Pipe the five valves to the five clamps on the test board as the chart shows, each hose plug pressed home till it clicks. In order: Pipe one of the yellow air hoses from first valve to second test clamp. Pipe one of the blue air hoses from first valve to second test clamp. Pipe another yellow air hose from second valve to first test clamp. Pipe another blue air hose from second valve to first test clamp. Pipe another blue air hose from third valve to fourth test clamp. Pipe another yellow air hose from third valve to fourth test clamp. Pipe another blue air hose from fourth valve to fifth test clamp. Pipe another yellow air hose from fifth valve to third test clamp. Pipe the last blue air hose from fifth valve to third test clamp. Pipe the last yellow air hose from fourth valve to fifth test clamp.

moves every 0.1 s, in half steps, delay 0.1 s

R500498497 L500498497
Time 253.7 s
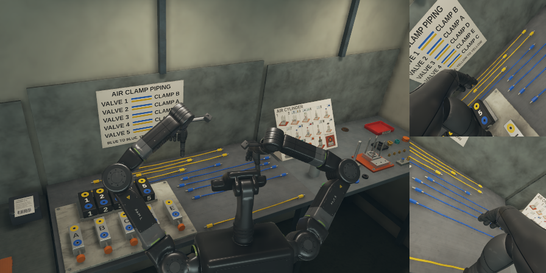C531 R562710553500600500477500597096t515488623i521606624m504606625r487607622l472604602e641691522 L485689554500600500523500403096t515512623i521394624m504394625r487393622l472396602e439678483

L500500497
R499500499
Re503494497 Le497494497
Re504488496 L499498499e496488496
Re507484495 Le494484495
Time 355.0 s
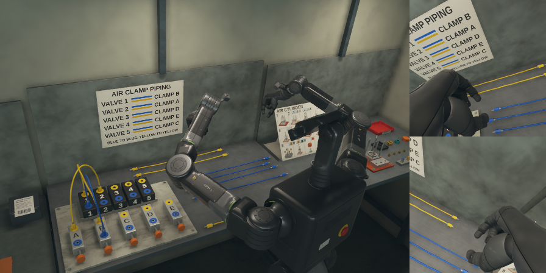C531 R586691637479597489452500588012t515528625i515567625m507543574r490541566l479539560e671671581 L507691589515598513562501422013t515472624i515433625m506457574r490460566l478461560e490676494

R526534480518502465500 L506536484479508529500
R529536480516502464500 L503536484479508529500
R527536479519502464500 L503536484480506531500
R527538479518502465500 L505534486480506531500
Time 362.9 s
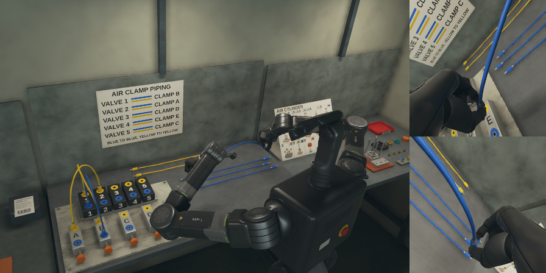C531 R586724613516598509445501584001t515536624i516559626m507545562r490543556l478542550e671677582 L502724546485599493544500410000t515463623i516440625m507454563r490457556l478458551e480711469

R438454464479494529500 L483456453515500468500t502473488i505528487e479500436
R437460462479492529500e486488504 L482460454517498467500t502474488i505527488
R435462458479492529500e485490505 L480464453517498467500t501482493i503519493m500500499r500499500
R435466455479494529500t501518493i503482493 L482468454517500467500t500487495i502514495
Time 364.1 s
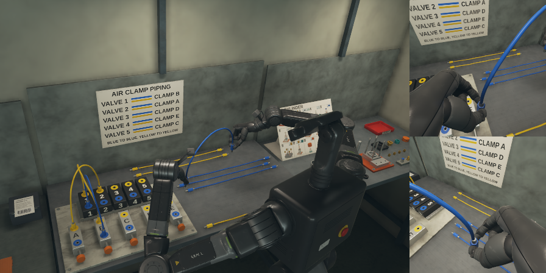C531 R542706585458582460432501574001t515536624i516559626m507545562r490543556l478542550e657679586 L492706521551581527546500411002t515464623i515440625m507454562r490456556l478458551e477719427

Rt501516494i501484494
hold
hold
hold
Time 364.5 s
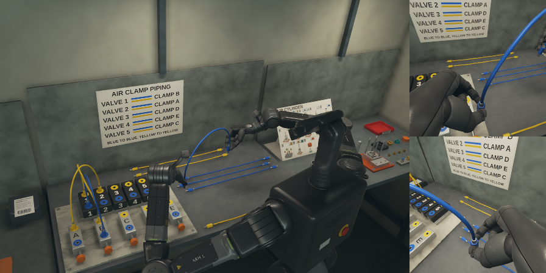C531 R539706583455579458432500573001t515536624i516560626m507545562r490543556l478542550e656680587 L491706519555579528546500411002t515464623i515440625m507454562r490456556l478458551e479719423

hold
hold
R503500500 L506498500
hold
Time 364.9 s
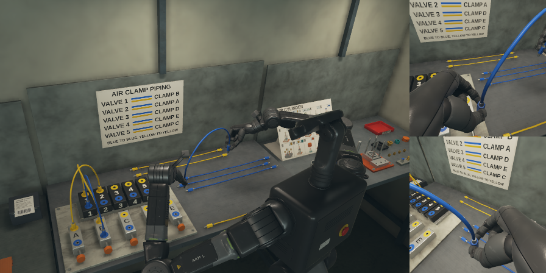C531 R539706583455579458432500573001t515536624i516559626m507545562r490543556l478542550e656680586 L491706519555579528546500411002t515464623i515440625m507454562r490456556l478458551e479719424

hold
hold
hold
B503504502
B508512504
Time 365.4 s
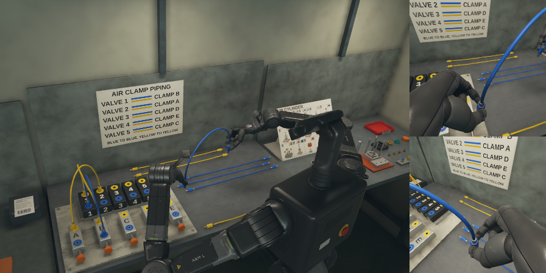C531 R539706583455579458432500573001t515536624i516559626m507545562r490543556l478542550e656680586 L492706519555579528546500411002t515464623i515440625m507454562r490456556l478458551e479719424

R499498499 B513521507
B518529510
B522535514
B526542516
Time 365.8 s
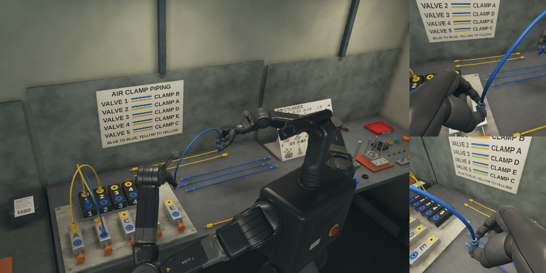C531 R525705581456579457430500571001t515536624i516559626m507545562r490543556l478542550e644680587 L479705515554579529548500412002t515464623i515440625m507454562r490456556l478458551e470719420

B530548518
B533552519
B535555520
B535557521
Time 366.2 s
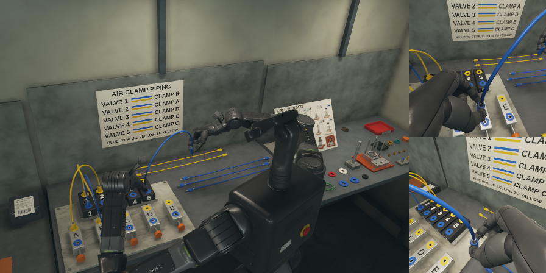C531 R494706574458579454426500567001t515536624i516559626m507545562r490543556l478542550e614680587 L451706506552579532553500415002t515464623i515440625m507454562r490456556l478458551e449719411

B536558522
B535557521
B534555520
L504496498 B532552519
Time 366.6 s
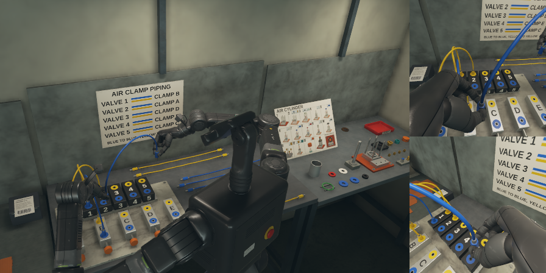C531 R457706564462579452422500562001t515536624i516559626m507545562r490543556l478542550e577680584 L419706493551579536558500419002t515464623i515440625m507454562r490456556l478458551e424719399

B530548518
B526541516
Lt499487495 B522535513
B518528510
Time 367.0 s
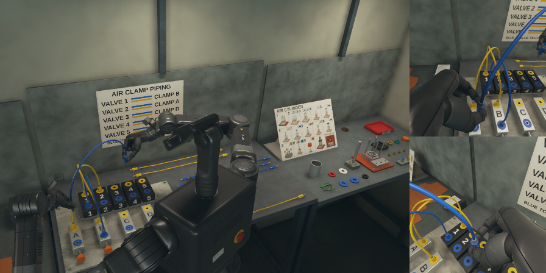C531 R429706554465579450419500558001t515536624i516559626m507545562r490543556l478542550e547680580 L394706481549578538562500422002t515464623i515440625m507454562r490456556l478458551e403719386

B513521507
B507512505
hold
hold
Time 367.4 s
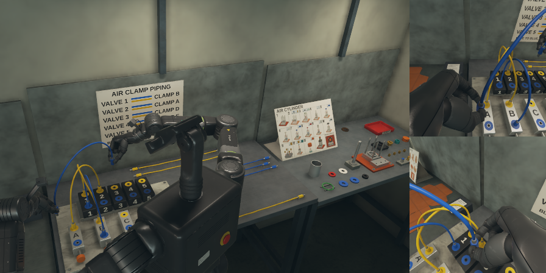C531 R418706549465579449417500557001t515536624i516559626m507545562r490543556l478542550e533680578 L385706476548578539564500423001t514463623i515439625m507454562r490456556l478458551e394719381

hold
hold
hold
hold
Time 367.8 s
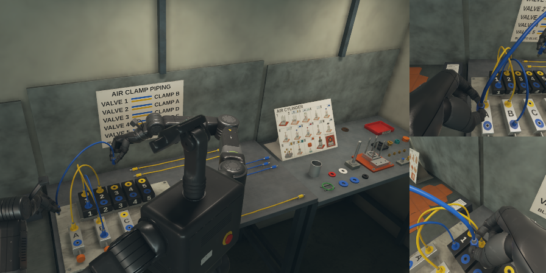C531 R419706550465579449418500557001t515536624i516559626m507545562r490543556l478542550e533680578 L386706477548579539564500423001t514463623i515439625m507454562r490456556l478458551e394719381

hold
hold
hold
Rt500517494
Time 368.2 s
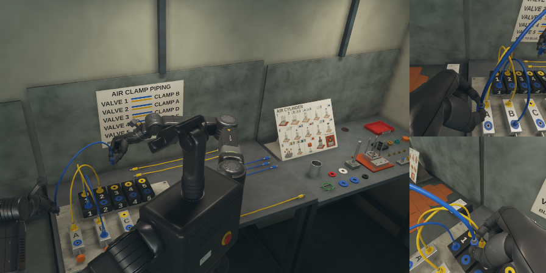C531 R419706550465579449418500557001t515536624i516559626m507545562r490543556l478542550e532680578 L386706477548579539564500423001t514463623i515439625m507454562r490456556l478458551e394719381

hold
hold
hold
hold
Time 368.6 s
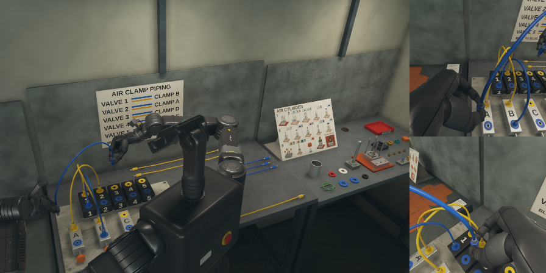C531 R419706550465579449418500557001t514536624i516560626m507545562r490543556l478542550e533680578 L386706477548579539564500423001t514463623i515439625m507454562r490456556l478458551e394719381

R501512499 L503516500
R501526499 L504536498
R503546497 L504560498
R503556497 L504576498500498500500
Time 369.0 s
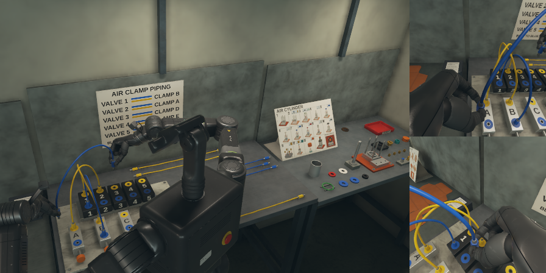C531 R419710550465579449418500557001t514536624i516560626m507545562r490543556l478542550e533681578 L386711477548579539564500423001t514463623i515439625m507454562r490456556l478458551e396721379

R501566496 L507584501t501487495
R495568493 L510584507501498501500
R482568487501500499500 L514580520
R469564480e460522497 L519572533
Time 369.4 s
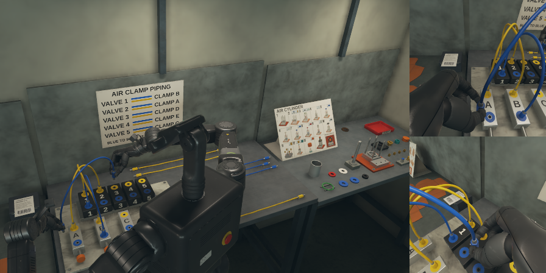C531 R418724549465579449417500556001t514536624i516560626m507545562r490543556l478542550e533687578 L387729478547578540565500424001t514463623i515439625m507454562r490456556l478458551e403728375

R458564475503502497500 L522566541500500500500
R455562473503502497500 L522560544501500499500
R465556476503500497500t501518493i503483494 L519554536t502486495i503515495
R478550483t501517494i503484495 L516548525t501487495i502513495
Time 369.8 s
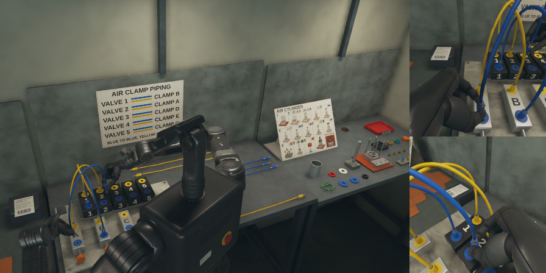C531 R409737544467580450418502557001t514536624i516560626m507545562r490543556l478542550e522692577 L392742486548578541565500424001t514463623i515439625m507454562r490456556l478458551e408736379

R491540492 L509538511
R498530496 L506530503
R501514499 L504516498
R503504500i502483494
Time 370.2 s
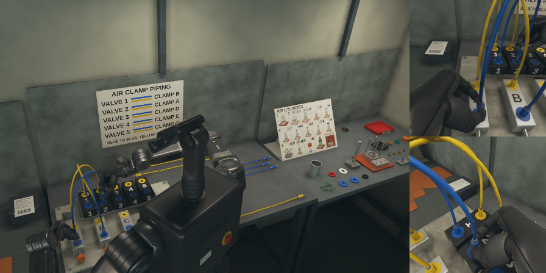C531 R407745542468581451417502556001t514536624i516560626m507545562r490543556l478542550e518698575 L393751488548578541565500424001t515463623i515439625m507454563r490456556l478458551e411739380

hold
L501498499
hold
hold
hold
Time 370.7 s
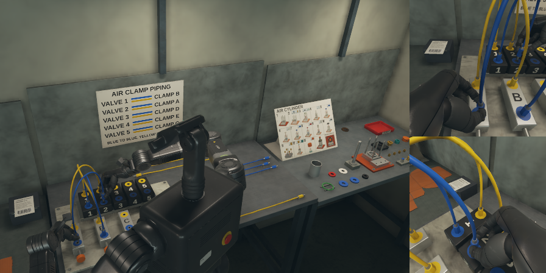C531 R407746542468581451418501557001t514536624i516560626m507545562r490543556l478542550e518698575 L393751488548578541565500424001t515463623i515439625m507454563r490456556l478458551e411740380

L499498499
R501500499 L496502499
R501502499 L496504499
R501506499 L499508499
R501506499501500499500 L503508500497500503500
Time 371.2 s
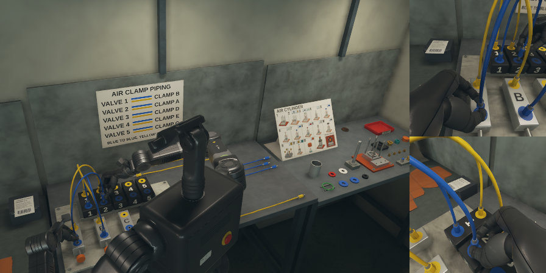C531 R407746542468581451418501557001t514536624i516560626m507545562r490543556l478542550e518698575 L392752488548578541565500424001t515463623i515439625m507454563r490456556l478458551e411740380

R501506499504500496500t502516494 L506504503495500509500
R501502499505500497500 L506500503493500510500
hold
hold
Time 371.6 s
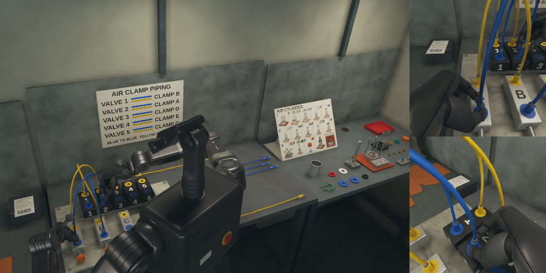C531 R407748542469583453418502557001t514536624i516560626m507545562r490543556l478542550e517699575 L393753488544581538565501424001t515463623i515439625m507454563r490456556l478458551e411740380

hold
hold
R500506497503500497500 L503506500501500501500
R500512497505500497500 L503510500500500503500
R503514497t503518493i503482493 L501512499t501486494i503515495
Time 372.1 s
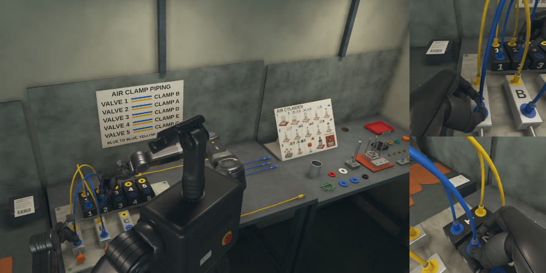C531 R407748542470583454418502557001t515537624i516560626m507545562r490543556l478542550e517699575 L393753488543582539565502424001t515463623i515439625m507454563r490456556l478458551e411740380

R504516498t502521492i503478492 L501514499t500483493i503518494
R503516500t502524490i504475490 L503514500t501480492i504521492
R503514500t502527488i505473488 L501510501500500500500t501477490i504524490
R504516501t503530486i506470485 L503512500t501474488i504527488
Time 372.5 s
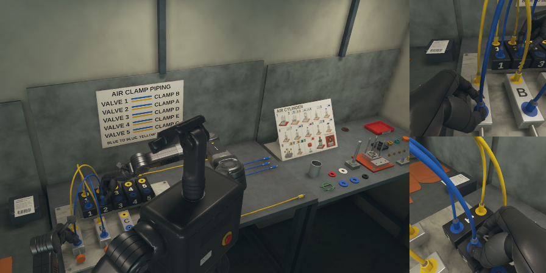C531 R407750542470584455418500557000t516537624i515560626m507545562r490543556l478542550e516700574 L393755488542582539565502424000t516462623i517439625m507454563r490456556l478458551e412740380

R506520500t503532484i507467483 L501514499t501472486i504530486
R506528500e499504499 L501516499i506530486
R506532500 L501518499
R506532500 L501524499
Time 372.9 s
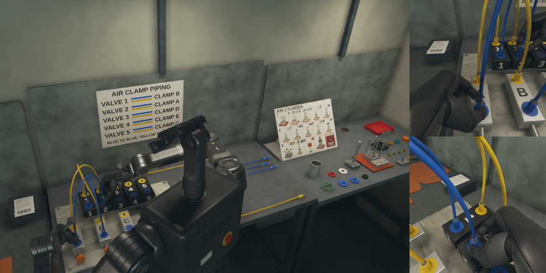C531 R407750542469584455418500557000t517537624i516559626m507545562r490543556l478542550e516700574 L392755488542582539565503424000t516461622i516439625m507454563r490456556l478458551e412740380

Rt503531485i507467483 L501532499
Lt502475488i506531485
hold
hold
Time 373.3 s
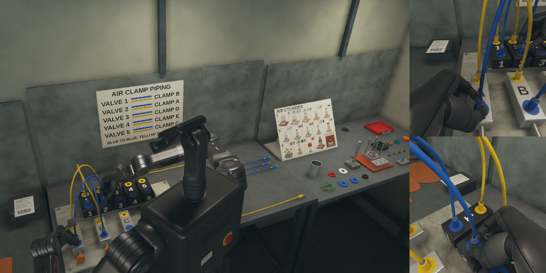C531 R407751542468584455418499557000t517537624i516559626m507545562r490543556l478542550e516700574 L392757488542582540565504424000t518461622i516439625m507454563r490456556l478458551e413741379

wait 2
R504518498t500517494i503482493 L503516500t500486495i503516494
R504510498t499500500i500499500 L503510500t499500500i500501500
R503504500t500499500i500501500 L503504500t500501500i500499500
R503500500t500498500i500501500 L504498501t500501500i499499500
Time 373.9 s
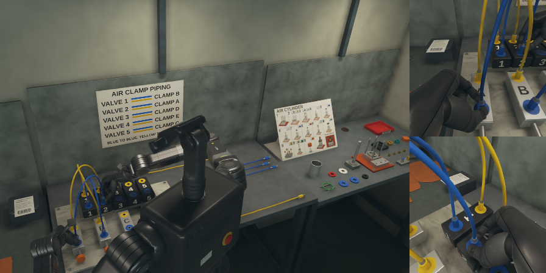C531 R407751542469584455418500557002t517536624i515561626m507545562r490543556l478542550e516700574 L392757488542582539565503424001t519462623i516438625m507454563r490456556l478458551e413741379

R503496500t500498500i500501500 Lt500502500i500499500
R504494501t500498500i500502500 L500494497t500502500i500498500
R514488515501500501500t499493500i499506499m500499504r500500503l500498503 L488488487499500499500t500503500i500497500
R528478528r500499504l500499503 L473476473
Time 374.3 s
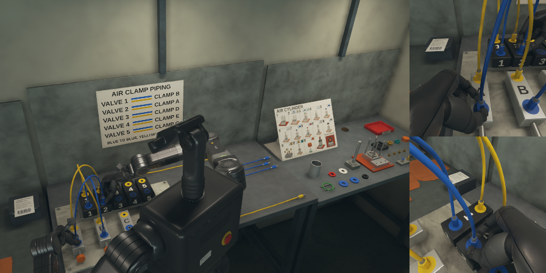C531 R407751542470584455418501557006t517534624i515564626m507545562r490543556l478542550e516699574 L392756488543582538565502424005t518465623i516435626m507454563r490456556l478458551e413740379

R541450532501500501500t499495500i500503499m499499508r500498507l501498506 L472448459499500499500t500503500i500499500m500501502r500501501l500501501e483470477
R550422526t499498500m499500505r500499504l501499503 L479422449t498504501i499500500m500502506r500503503
R552404520i500499500l501498503 L489406447t497505501m500502507r500504505l501502505
R549402517500500500500m500500502r500500502l501499503 L492402449m499501507r500502506l501501503
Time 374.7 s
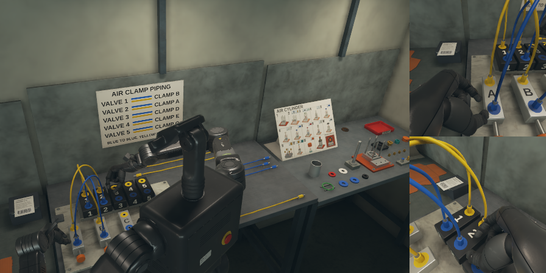C531 R416740548469584456418500557013t516528624i515568625m506543570r490541562l479540556e525694577 L387745479543582538565501424009t518469623i515434626m507456566r490459558l478459552e409734375

R535400512m500500502e536448505 L494398465t498503501m499501504l501501506
R522400506m500500502r500500502 L496394480m500501503
R510404504i500499500m500500502r500500502l500500501 L497390492m500500502r500500502l501501504
R504414504m500500502 L497390500497500500500r500500502l500500502
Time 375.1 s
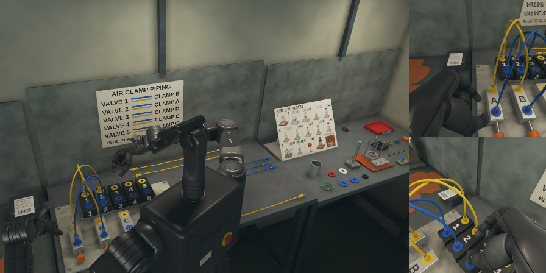C531 R422719550469584456418500557013t516528624i515567625m506543571r490541564l479539558e534684578 L385723472543582538565501424012t515472624i515434626m506458572r490460563l478460558e403724370

R509420514504500496500m500500502l500500501 L494396519493500505500m500499502r500500502l500500501
R519424527511502491500m500501502r500499501 L488406537489502512500r500500502
R534442546519504485500 L482434556484502521500
R544464561524506482500e520464496 L478460569480502525500
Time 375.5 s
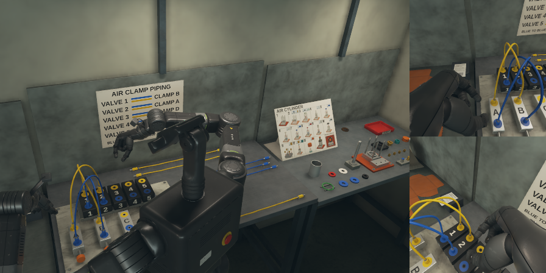C531 R425703554473588461418500558013t516528624i515567625m506543574r490540566l479538559e534676578 L383703477538586532564500424012t515473624i515434626m507457574r490460565l478461559e391714381

R549474568529508480500 L476474578479500527500
R551478569530508479500 L476476578477500528500
R551478569530506476500 L475478576476500530500
R549476568530506476500 L473476578476502530500
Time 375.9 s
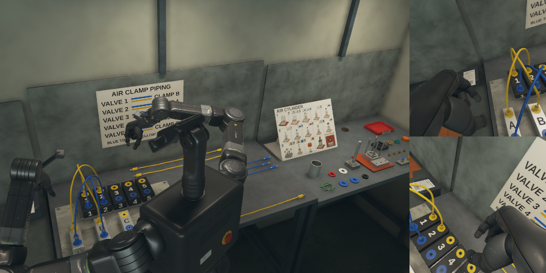C531 R436698569485597480422500562013t515528624i515567625m506544574r490540566l479539560e538670577 L377698493521596517564500423012t515473624i515434626m507457574r490460566l478461559e383705403

R549478568530508476500 L473478581476502530500
R549480568528508477500e510480495 L475478579478500531500
R549480568528506477500e508476494 L475478579478500531500
R548478567528506474500 L473480578478502531500
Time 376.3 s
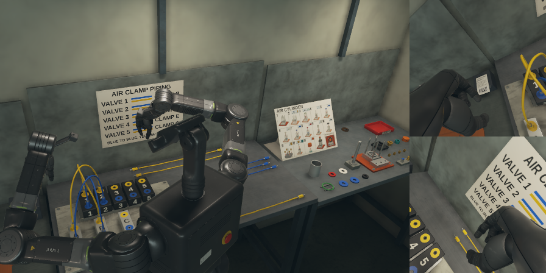C531 R447694585502600501425501566013t515528624i515567625m506544574r490540566l479539560e540666576 L371694509500600499563499423012t515473624i515434626m507457574r490460566l478461559e381694424

R548478567528508474500 L472480579478502531500
R545480564527508476500 L473484578479502529500
R538484553523506480500 L478486564481502524500
R528488538518504486500 L484490545487502518500
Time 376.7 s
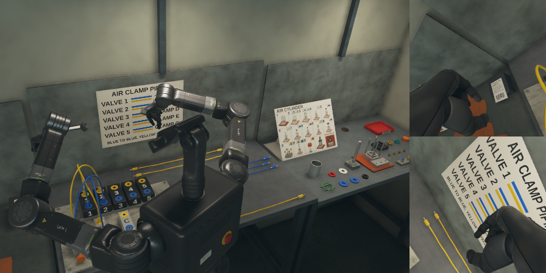C531 R457690600520596519429501570013t515528624i515567625m506544574r490540566l479539560e542663575 L364690525480596483563499422012t515473624i515434626m507457574r490460566l478461559e385682443

R514492518511502491500 L490494520495500512500
R504494501 L496498504
R500496494
hold
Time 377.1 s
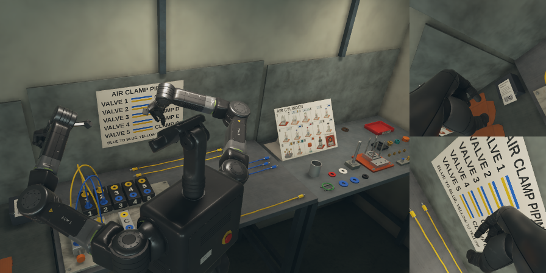C531 R460689604525594525430500571013t515528624i515567625m506544574r490540566l479539560e542663575 L362689529473594479563500422012t515473624i515434626m507457574r490460566l478461559e389678450

hold
hold
hold
R498498496
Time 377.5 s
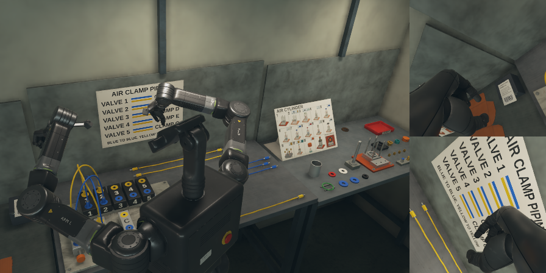C531 R460689604525594525430500571013t515528624i515567625m506544574r490540566l479539560e542663575 L362689530473594479563500422012t515473624i515434626m507457574r490460566l478461559e389678450

hold
hold
hold
hold
B499498500
